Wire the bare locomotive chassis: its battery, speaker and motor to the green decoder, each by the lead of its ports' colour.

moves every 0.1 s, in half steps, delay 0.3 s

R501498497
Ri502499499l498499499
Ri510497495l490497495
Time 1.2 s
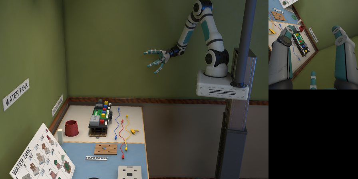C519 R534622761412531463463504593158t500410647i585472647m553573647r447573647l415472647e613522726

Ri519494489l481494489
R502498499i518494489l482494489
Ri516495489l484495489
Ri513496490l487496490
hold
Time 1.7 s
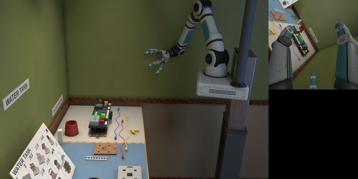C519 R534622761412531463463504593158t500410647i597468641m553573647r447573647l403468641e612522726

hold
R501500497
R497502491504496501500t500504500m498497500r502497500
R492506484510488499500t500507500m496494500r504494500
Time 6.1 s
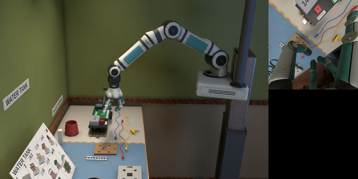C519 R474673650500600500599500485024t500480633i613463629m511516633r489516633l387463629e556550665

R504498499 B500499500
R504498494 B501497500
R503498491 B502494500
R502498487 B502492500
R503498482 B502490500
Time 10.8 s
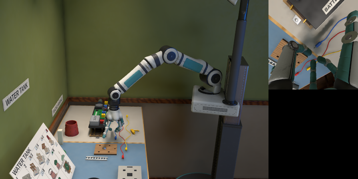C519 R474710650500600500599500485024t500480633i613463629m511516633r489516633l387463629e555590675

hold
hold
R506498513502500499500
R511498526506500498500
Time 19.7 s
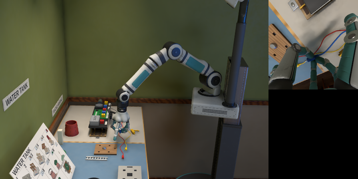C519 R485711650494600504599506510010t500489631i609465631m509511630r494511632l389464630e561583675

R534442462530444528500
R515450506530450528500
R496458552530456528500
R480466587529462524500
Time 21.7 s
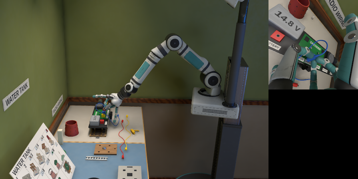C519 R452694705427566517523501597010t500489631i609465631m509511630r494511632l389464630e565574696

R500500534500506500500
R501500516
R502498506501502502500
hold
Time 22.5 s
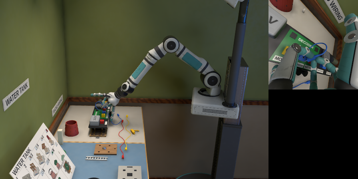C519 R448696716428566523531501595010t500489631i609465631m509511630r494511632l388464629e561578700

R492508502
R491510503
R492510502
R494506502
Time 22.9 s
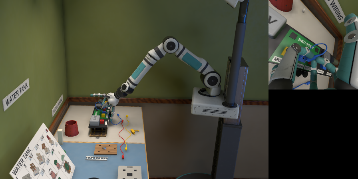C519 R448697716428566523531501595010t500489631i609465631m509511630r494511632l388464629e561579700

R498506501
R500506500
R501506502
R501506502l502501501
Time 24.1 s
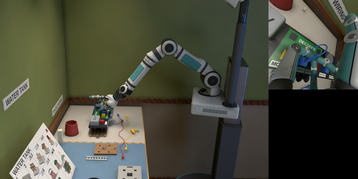C519 R446700716428566522531501595010t500489631i609465631m509512630r494511632l389464629e558582700

R521500493497508516500
R518500492496508514500l498496498
R516502492496506512500l496493496
R515502495497504509500
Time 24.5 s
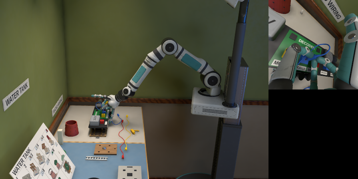C519 R448699715424560524534507594011t500488632i609465631m510512630r495512632l390466631e559581700

Rr501491494l499499499
Rr500491494l502503502
R503504501m498497498
R501506502
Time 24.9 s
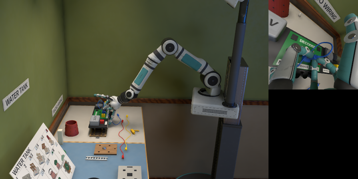C519 R450699714420555525537511592011t500488631i609465631m510512630r496512633l386460627e559581699

hold
hold
hold
hold
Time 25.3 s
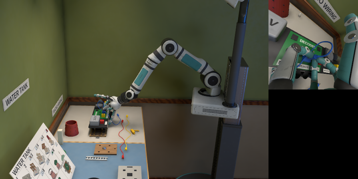C519 R450700714420555525537511592011t500488631i609465631m510512630r496513633l389463629e559582699

hold
hold
hold
R501498502
hold
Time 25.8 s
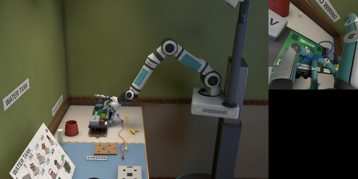C519 R450700714420555525537511592011t500488631i609465631m510512630r496513633l389463629e559582698

hold
hold
R504498499t500503498i504499498m499499500r500494497l499500500
Rt500511492i502499500m494493495r504487491l501501502
R504502499t500518484i498500502m490487488r508482483l503502503
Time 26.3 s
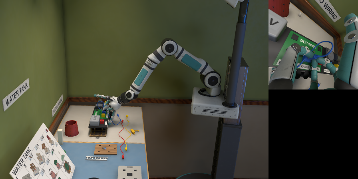C519 R450700714420555525537511592011t500488631i609465631m510512630r496513633l389463629e559582698

R504508499499500503500t500520482i494502505m489486486r509480481l506502505
R504512501t500520481i494502505r509479480l506502505
R505516503498500501500i494502505l506502505
R505518503497500499500i494502505m489488488r507479481l506502505
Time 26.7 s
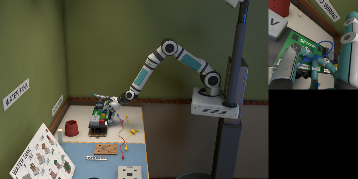C519 R450700713420554525537512592010t500488631i610464631m509511630r497513633l390464631e559582698

R507520502497500499500i494502504r506479482l506502504
R508520504497500499500i494502504l506502504
R506520504i494502504r504479482l506502504
Ri493502504m487489489l507502504
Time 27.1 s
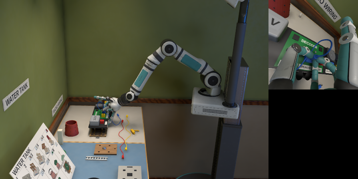C519 R450702713419554525537513592009t500489631i603466637m510509629r499512632l396466636e558583698

Ri493502504m487488488r505481483
Ri493502504
Ri494502503l507502504
hold
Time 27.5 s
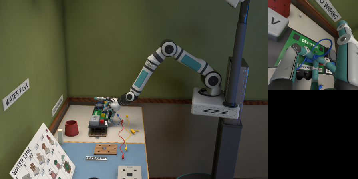C519 R450702713419554524537514592009t500489631i597468641m511509629r501512631l398467637e557584699

hold
R505510503
R503502501
R503500501
R503498501
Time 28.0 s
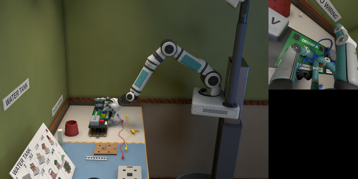C519 R450702713419554524537514592009t500489631i589471645m511509629r501512631l399467638e557584699

hold
hold
Rt500511491m493493494r504489491l503501502
R503500501t500499500m500499500r500499500l501500500
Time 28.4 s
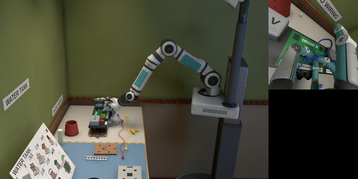C519 R450702713420554524537514592009t500489631i589471645m511509629r501512632l399467638e558583698

R503502501m500499500r500501500l501500500
Rt500499500m500500499r499501500l501500500
Rm500500499
Rt500499500m500501500r499501500
R501500502t500497500m500501500r497503500l501500501
hold
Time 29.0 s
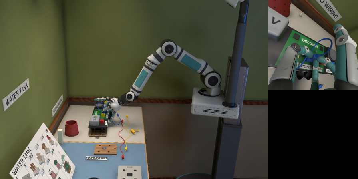C519 R450702713420554524537514592012t500487631i589471645m513510630r500513632l399467637e558583698

Rt500497499m499500500r496503500
R499496503504498499500t500499500m498499500
R499492503508496498500t500501500m498498500l501501501
R499488503510494497500t500501500
R497486503510494497500m499498499r500500501
Rm499497499r501499501l502502502
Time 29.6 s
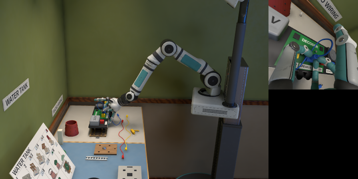C519 R450702713420555525536512592017t500483631i589471645m512511630r498516631l399467637e558583698

Rl504502503
Rm499498499r501499500l506503504
Rl506503505
Rt500500501i524492484m499503502r495494500l493498495
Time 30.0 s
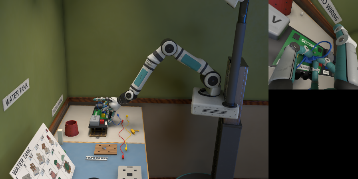C519 R449701713420555525534506594015t500484631i589471645m511510630r497516632l395466635e558582698

Rt500503501m499504502r497492500l492498494
hold
Rt500504501r498498500
Rt500507495i501500499m495494496r503492494l501500501
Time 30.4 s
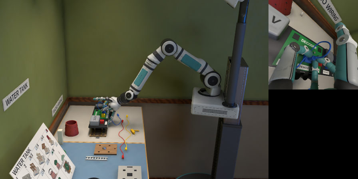C519 R449700713420555525534507594014t500484631i600467640m510511631r495513633l392465634e558582698

R503500501t500515486i497501503m490487489r508485486l506501505
Rt500521479i493502506m487482483r512480480
Rt500519481m489485485l506502505
Rt500518484i494502505m490487488r510482484l506502505
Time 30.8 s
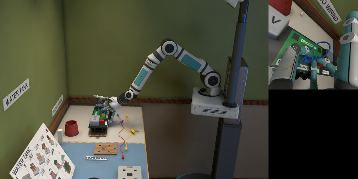C519 R449700714420555525534506594010t500487632i612463630m508511631r494512633l388464630e558582699

Rt500515487i494502505m492490491r508485487l506502505
Rt500516486i494502505m491489490r509483486
Ri494502504l506502505
Rt500515487m491490491r508484487
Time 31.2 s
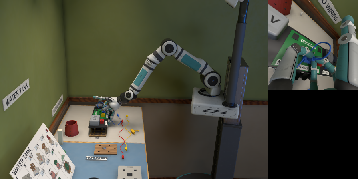C519 R449701714420555525534506594007t500488631i605465636m508508629r496511632l393465634e558582699

Rt500518484m490488488r510482484l507502505
R501498504t500520481i497501502m488486485r511481481
R499498504i495502503
R499500504t500517484m490488488r509483484
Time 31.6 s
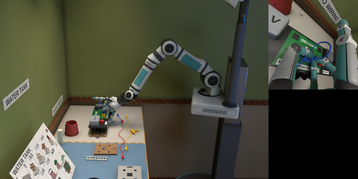C519 R449701714420555525534506594007t500488631i599468641m508509630r496511633l394465635e558582699

R499502504t500514488m492491491r507485487
R499506504499500503500t500516486i498501501m491490490r508484486l506502505
R499510504t500518484i498501501m489488488r509482484
R501514504499500503500t500520482m488487486r510481482
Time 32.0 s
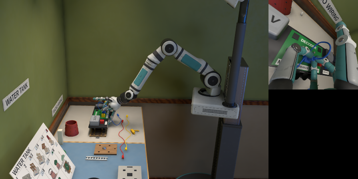C519 R449701714420555525533506594007t500488631i594469643m508508630r496510632l394465635e558582699

R501518504i498501501l508503506
R501520504498502501500
Ri498500501
Rl506502505
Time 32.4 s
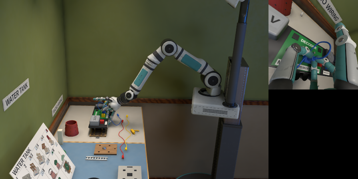C519 R449701714420555523533508594007t500488631i592470644m508508630r497510632l393465634e558583699

R502518506501500502500
hold
hold
R503510503l508502506
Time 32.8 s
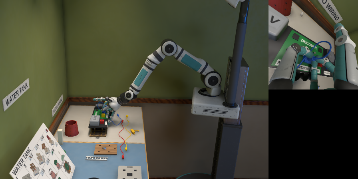C519 R449701714420555523533509594006t500488631i591470645m509507629r497510631l393466635e558583699

R503504501
R503500501
R503498501
hold
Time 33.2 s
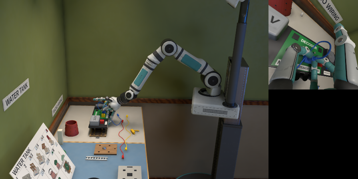C519 R449701714420556523533509594006t500488631i590470645m509507629r497510631l393466635e558583700

hold
Rt500518484i502500499m489489488r508484485l506501505
Rt500509492i511497494m494496495r502492493l501500501
Rt500497499i516495489m501505501r495503499
Rt500492501i514495490m503508503r492506501l495498495
Rt500492501i510497492m504509503r491506501l495497495
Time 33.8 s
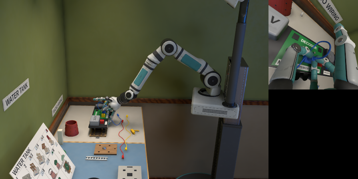C519 R449701714420556523533509594007t500488631i591470645m508508630r497510631l393466635e558582699

Rt500493502i510497492r492506502l495497495
Rt500498501m501503501r495503501l495498495
hold
R503500501t500501500m500499500r497501501l498500498
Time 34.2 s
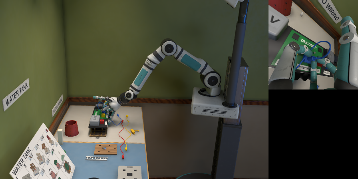C519 R449701714420555523533509594019t500481632i606466635m510514632r491514632l391465633e558583699

hold
R503498501r497500502
R504496501l497499497
R508492499
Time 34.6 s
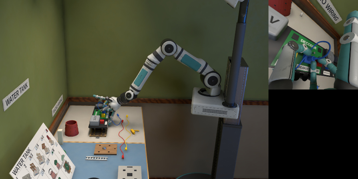C519 R449701714420555523533509594025t500479633i613463629m512516633r488517632l389464631e558583699

R514486498
R523474494
R537460490r500499500
R547452489r502499499
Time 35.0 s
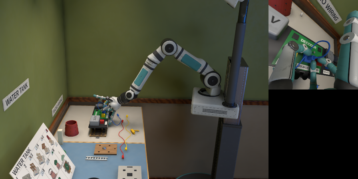C519 R450700714420555523533509594025t500480633i613463629m512516633r487518633l389464630e558582699

R551450488
R543460490
R530472494
R516484497
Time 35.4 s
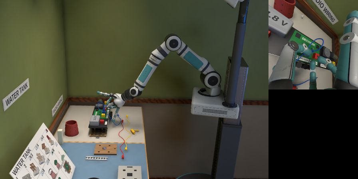C519 R458692711420555523533509594025t500480633i613463629m512516633r487516633l388464630e564575698

hold
R503498501
hold
hold
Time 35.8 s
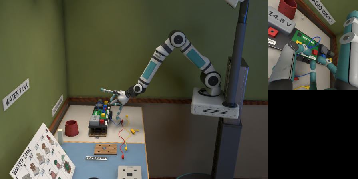C519 R463687710420555523533509594025t500480633i613463629m512516633r488516633l388464630e570568697

R506494500496504501500
R512490498490510503500
R518484498482520508500
R525480500472530511500
R527478506465538514500
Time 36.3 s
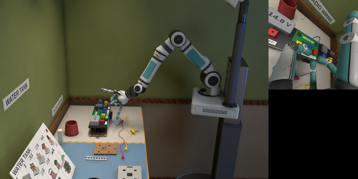C519 R464687710420555524535511593025t500480633i613463629m512516633r488516633l388464630e571568697

R528480516459546516500
R525488530458550518500
R520494542460554519500
R518498547462554519500
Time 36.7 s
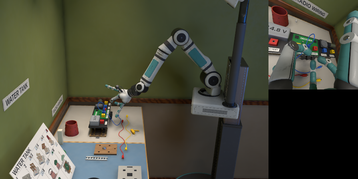C519 R468683710422554531554534577025t500480633i613463629m512516633r488516633l388464630e574565695

R516498547463554521500
R516498549463554523500
R516500549463554523500
R516500548466554524500
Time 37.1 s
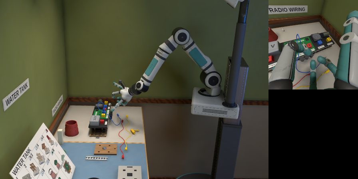C519 R473682719429555544570560538025t500480633i613463629m512516633r488516633l388464630e575564695

R516498548468556525500
R516498548469556527500
R516498548469554527500
R515498546471554528500
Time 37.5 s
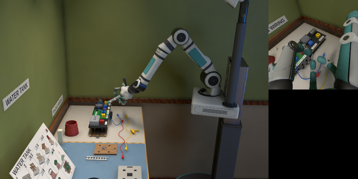C519 R476682730439556556564577492025t500480633i613463629m512516633r488516633l388464630e574565697

R515498546471556528500
R513500546472556530500
R516500548475556532500
R515498546475556532500
